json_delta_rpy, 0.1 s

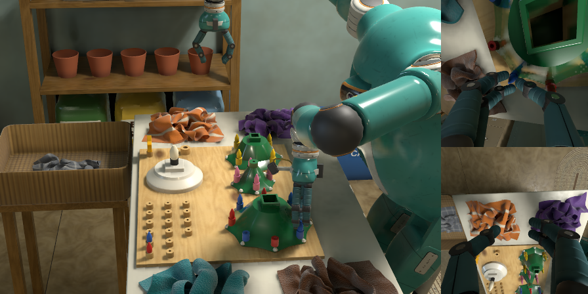R 461 -442 964, 0 0 -100, -100 -1 0, 47, tips 0 -32 145, 12 32 147, -12 31 147. L 317 234 824, 5 30 -95, -29 -91 -31, 3, tips 0 10 143, 12 -17 147, -12 -5 144. Base. Camera 631 1543 1714, -9 -88 -47, -100 9 1

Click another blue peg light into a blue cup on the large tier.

{"left": {"position": {"x": 7.4, "y": 0.6, "z": 15.2}, "rotation": {"roll": -0.3, "pitch": 0.4, "yaw": -1.4}, "grip": 0.20, "thumb": {"thumb_x": 0.0, "thumb_y": 0.5, "thumb_z": 1.2}, "index": {"index_x": 0.0, "index_y": 2.5, "index_z": 0.0}, "middle": {"middle_x": 0.0, "middle_y": -1.7, "middle_z": 0.5}}}
